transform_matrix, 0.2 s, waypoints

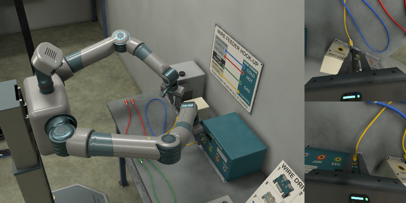R 746 -203 67, 30 0 -95, 0 100 -1, 17. L 729 63 128, 26 22 -94, -62 78 1, 29. Base. Camera 51 -1278 1364, 29 72 -63, 93 -37 0
right matrix: -0.954 -0.003 0.299 0.746 -0.004 1.000 -0.004 -0.203 -0.299 -0.005 -0.954 0.067; gripper: 0.017
left matrix: -0.739 -0.621 0.259 0.729 -0.582 0.783 0.217 0.063 -0.338 0.010 -0.941 0.128; gripper: 0.029
base: 0.000 0.000 0.000

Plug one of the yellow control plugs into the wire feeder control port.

right matrix: -0.953 -0.002 0.302 0.764 -0.004 1.000 -0.006 -0.203 -0.302 -0.007 -0.953 0.067; gripper: 0.000
left matrix: -0.740 -0.617 0.269 0.740 -0.580 0.787 0.211 0.049 -0.342 0.000 -0.940 0.112
